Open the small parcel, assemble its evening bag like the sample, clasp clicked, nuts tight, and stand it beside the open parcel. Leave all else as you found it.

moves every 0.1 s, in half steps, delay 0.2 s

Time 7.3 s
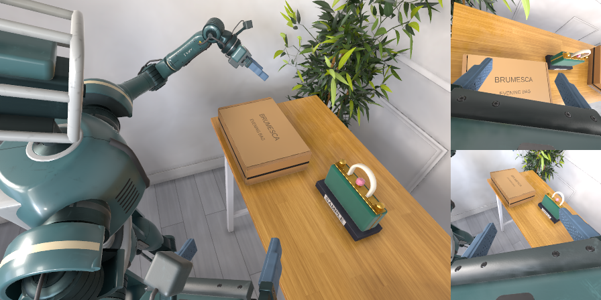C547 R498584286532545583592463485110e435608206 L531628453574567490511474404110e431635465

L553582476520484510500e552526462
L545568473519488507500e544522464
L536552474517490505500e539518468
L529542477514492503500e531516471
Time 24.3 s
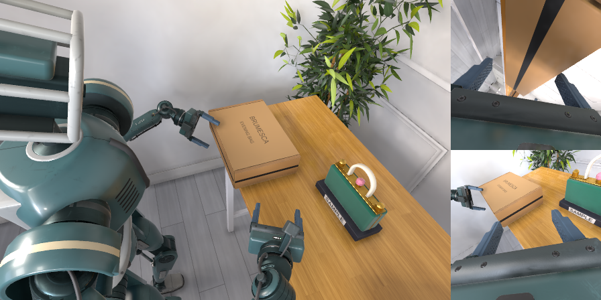C547 R527643334519531593598500480085e475623221 L480682437588530464536407512110e369677413

hold
hold
L501502503503500488500
L504500501507502477500
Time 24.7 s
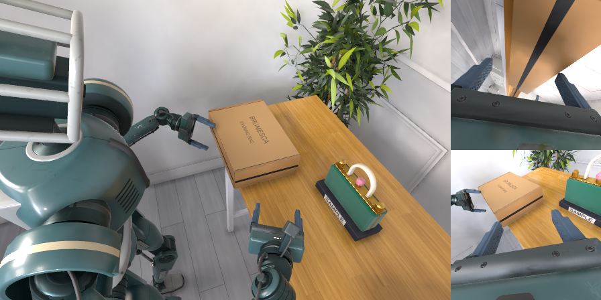C547 R527644334519531593598500480085e475623221 L479683437590525465530405509110e369677411

L506496502509502471500
L510496502508502473500
L514498503505502483500
L517500505501502492500
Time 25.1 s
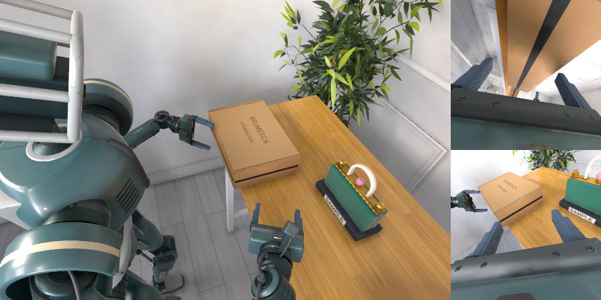C547 R527644334519531593598500480085e475623221 L479683438593511465513401504110e374680405

L519500506
L517500505
L511500504
hold
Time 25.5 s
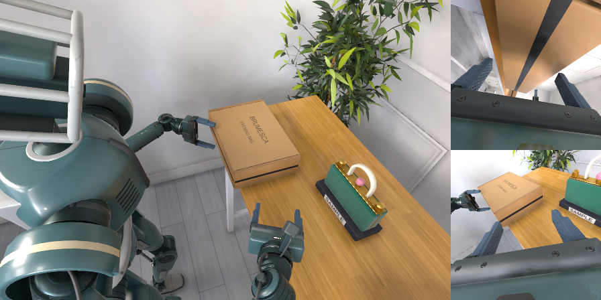C547 R527644334519531593598500480085e475623221 L483683439593506464507400502110e377682407

hold
L500500500500500500497
hold
L500500500500500500497
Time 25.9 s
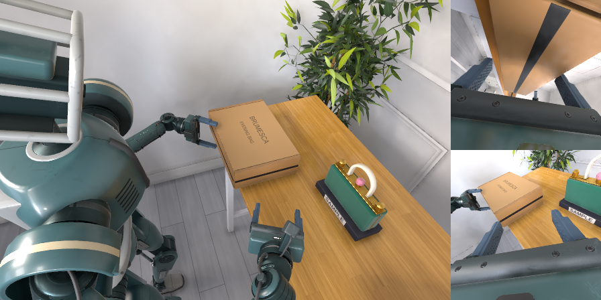C547 R527644334519531593598500480085e475623221 L484683439593506464507400502110e378682407

L500500500500500500497
hold
L500500500500500500497
hold
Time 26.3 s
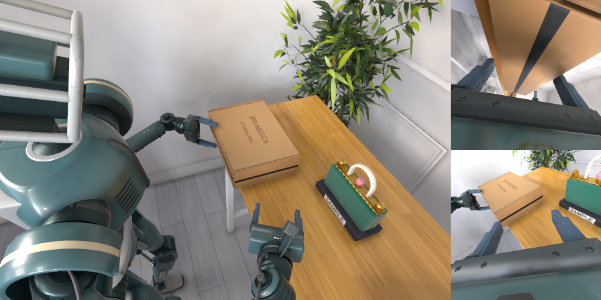C547 R527644334519531593598500480085e475623221 L484683439593506464507400502104e378682407

L500500500500500500497
hold
L500502500500500500497
hold
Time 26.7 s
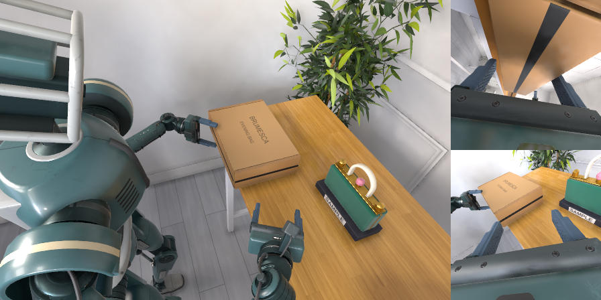C547 R527644334519531593598500480085e475623221 L484683439593506464507400502098e378682407

L498502499500500500497
hold
L498504499499500502497
hold
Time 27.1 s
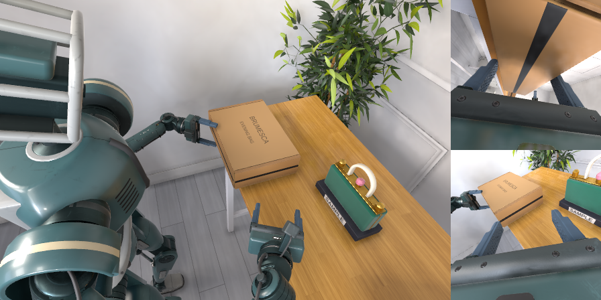C547 R527644334519531593598500480085e475623221 L484682439593505464507400502092e378682407

L498504499499500502497
hold
L498504499499500502497
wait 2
L491504496
L483504495
L477504493
L479504494
L484504496
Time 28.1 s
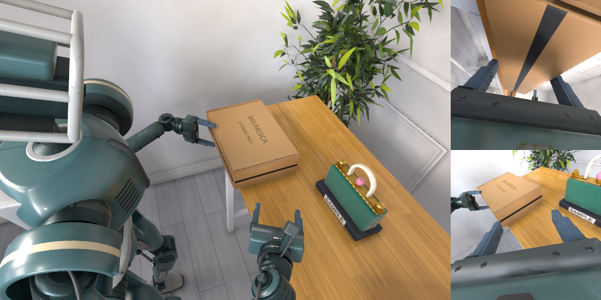C547 R527644334519531593598500480085e475623221 L482682438593505464506400503092e376681405

hold
hold
hold
L497504501501500503518
hold
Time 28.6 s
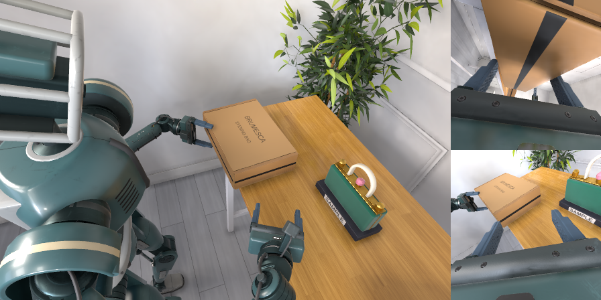C547 R527644334519531593598500480085e475623221 L480682438593505464506400503092e375681404

hold
hold
L504502501498500506500
L509502504497500514500e502498518
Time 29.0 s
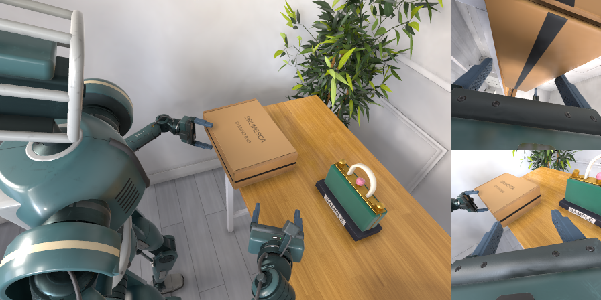C547 R527644334519531593598500480085e475623221 L480683438593506464507400502110e374681404

L514500503494500519500
L516500504494500521500
L514500503494500521500
L513500505494500519500
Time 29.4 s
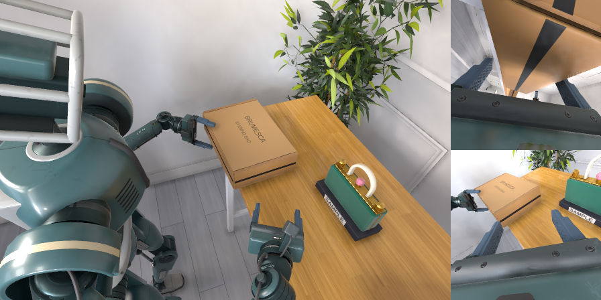C547 R527644334519531593598500480085e475623221 L482683438592514464518402506110e374680410

L509500504496500516500
L506500502
L502500501499500502500
hold
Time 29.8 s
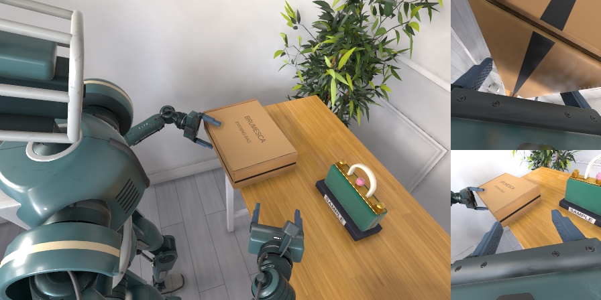C547 R527644334519531593598500480085e475623221 L484683439590525463530405509110e374678416

hold
L504500501500494500500
L505500504500488500460
L504500501500490500460
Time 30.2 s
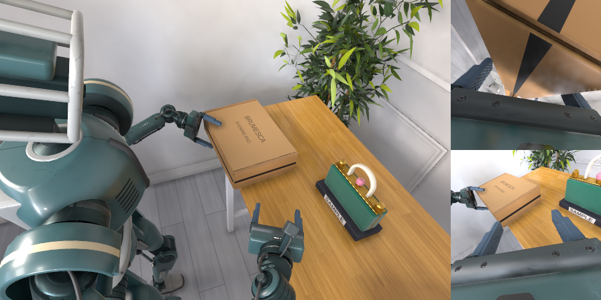C547 R527644334519531593598500480085e475623221 L485683439590525465530405510110e374678415

L502502501500496500460
L499506502499500502490
L499504502497500503490
L499504502497500503490
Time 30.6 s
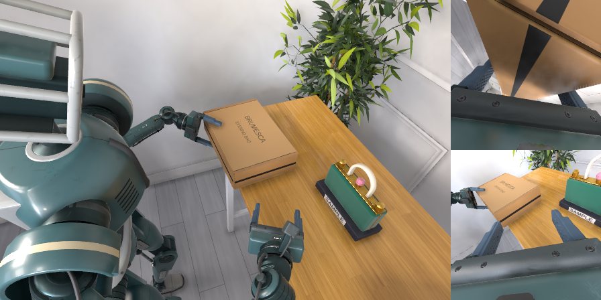C547 R527644334519531593598500480085e475623221 L485683440592524469529405510101e373679413

hold
L499504502497500507500
L497504501496500511500
L496504500494500515500
L494504500493500517500
L492506499493500519500
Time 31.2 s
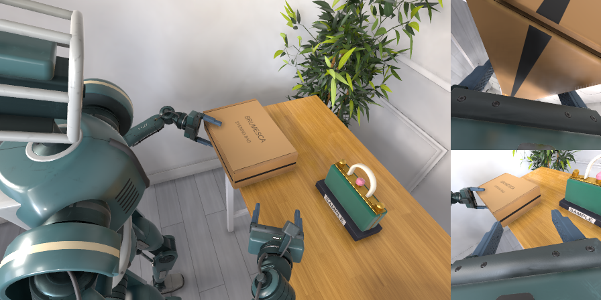C547 R527644334519531593598500480085e475623221 L485682440592525469529405510100e373678414

L493508497490500520500
L493510497490502520500
hold
hold
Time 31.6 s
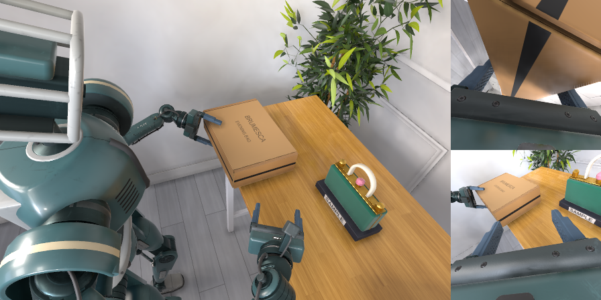C547 R527644334519531593598500480085e475623221 L485681440591528469532406511101e372677416

hold
L493512497491502518500
L493512497489502522500
L493512497489502523500
L493512497489500523500
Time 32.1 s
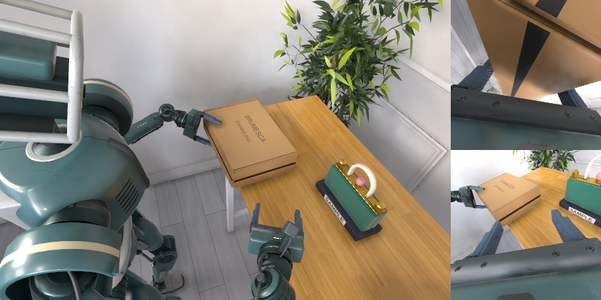C547 R527644334519531593598500480085e475623221 L484681440590529469534407512102e372677417

L494514498489500522500
hold
hold
L496514499490502520500
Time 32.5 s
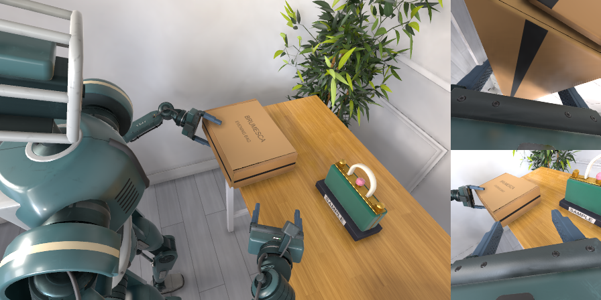C547 R527644334519531593598500480085e475623221 L484681439589533469538408513104e371676418

L494516498489502523500
L494518498488502525500
L496518499488500525500
L498518499489500523500
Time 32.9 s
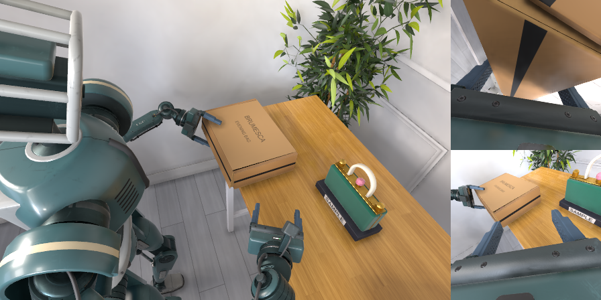C547 R527643334519531593598500480085e475623221 L483681439588535468541410514106e371675419

hold
hold
L500518500490500520510
hold
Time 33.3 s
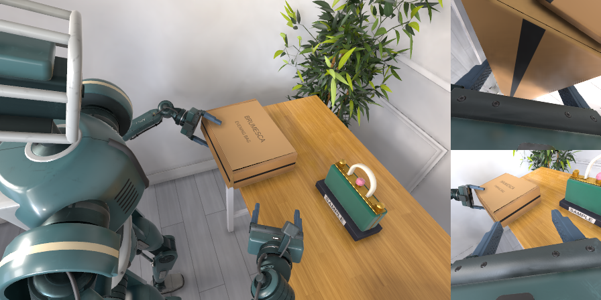C547 R527643334519530593598500480085e475623221 L483681439587536468543411515107e370675420

L498518499494500510500
L496512499501502492500
L491508496506502479500
L484500496510500474500
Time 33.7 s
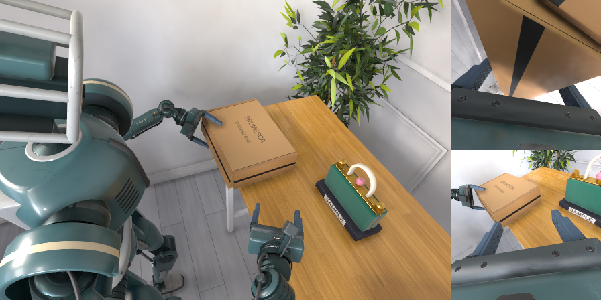C547 R527644334519531593598500480085e475623221 L483682439587536467543411516110e371676418

L484490496514498471500
L484484496512500470500
L485484494510500474500
L485484494509500478500
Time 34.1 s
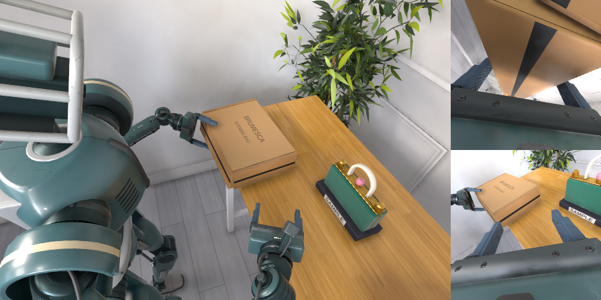C547 R527644334519531593598500480085e475623221 L480681438593519469523403508110e370678407

L483486493507500483500
L479490494503500488500
L476492490
L474492490501500498500
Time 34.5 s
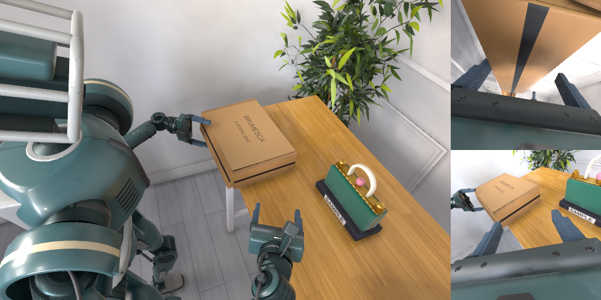C547 R527644334519531593598500480085e475623221 L477678437595507470508400503110e369679400

L472488489e485492479
L470484490
L471480491
L475476492
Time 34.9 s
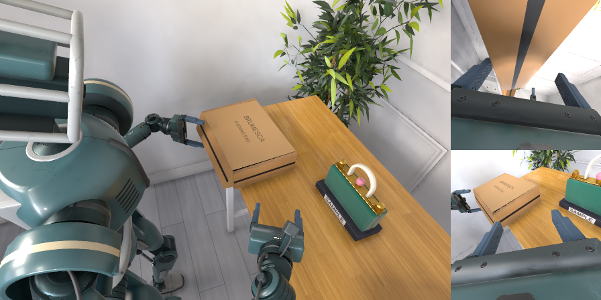C547 R527644334519531593598500480085e475623221 L471676434595505470506400502110e365677396

L480474492501500498460
L483472493501500498460
L491470496500502500460
L498470499500502500460
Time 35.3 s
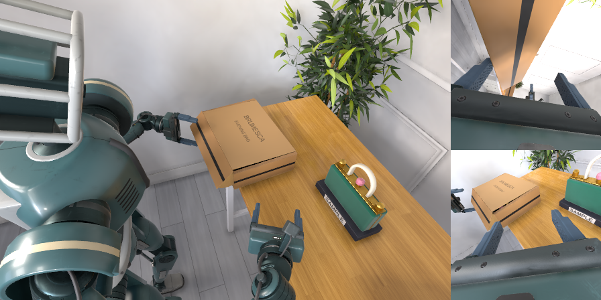C547 R527644334519531593598500480085e475623221 L466671433595505470506400502100e361674393

L504472501500500500460
L504470501498500499460
L504476501500500500460
L502490501501500498463
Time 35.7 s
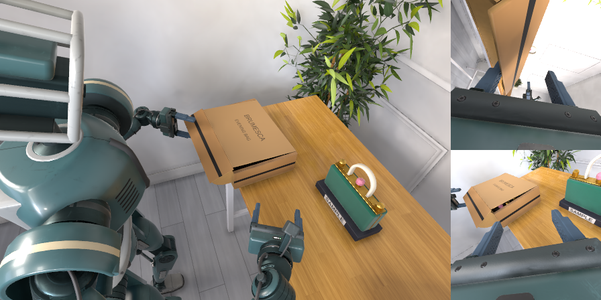C547 R527644334519531593598500480085e475623221 L465665432595505470506400502064e360673396

hold
hold
L500500500500500500468
hold
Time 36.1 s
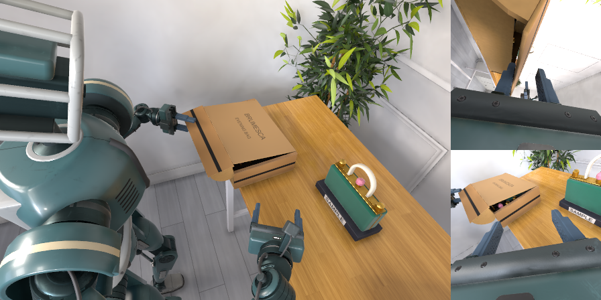C547 R527644334519531593598500480085e475623221 L465662432595505469505400502028e360673397

hold
hold
hold
hold
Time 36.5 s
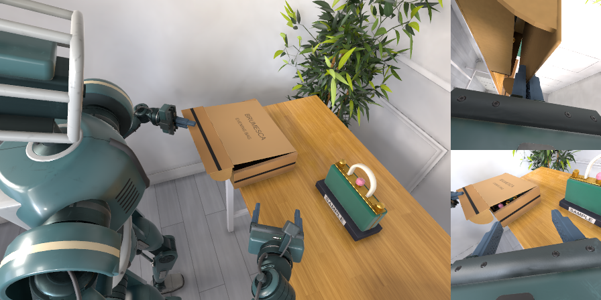C547 R527644334519531593598500480085e475623221 L465662432595505469505400502003e360673397

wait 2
L532472511502500490500
L565444521506500479500
L580432527508498473500
L573430527508498475500
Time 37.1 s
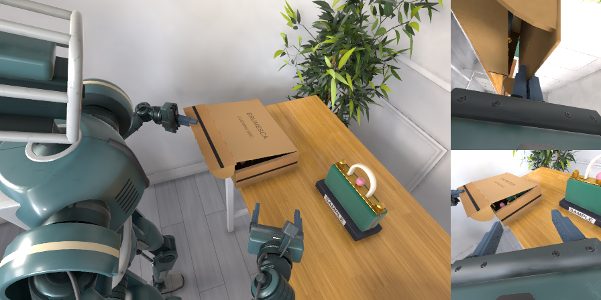C547 R527644334519531593598500480085e475623221 L472657435595499469498400499002e365676402

L566426524505500483500e571520558
L562422522503500488500e568508568
L562424522
L562426522497500501500
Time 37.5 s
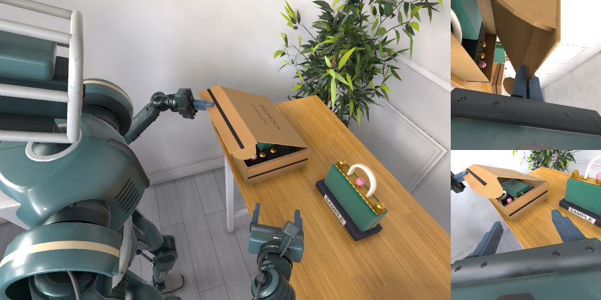C547 R527643334519531593598500480085e475623221 L487641440594488469485401493002e380681416

L562428522496500505500
L566430524494500509500
L570436524493502512500
L574442525492502514500
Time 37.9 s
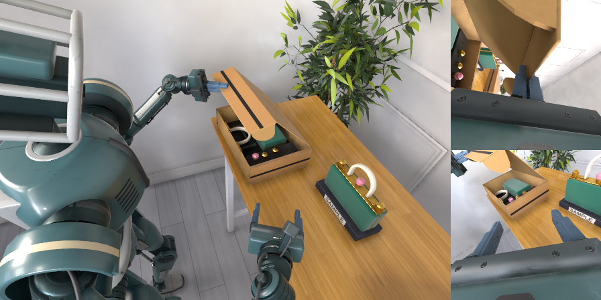C547 R527644334519531593598500480085e475623221 L500625445595491470489401495002e391674438

L579448523491502518500
L582454522489504522500e574422573
L584460522488504525500e580418560
L585464523487502527500e585418547
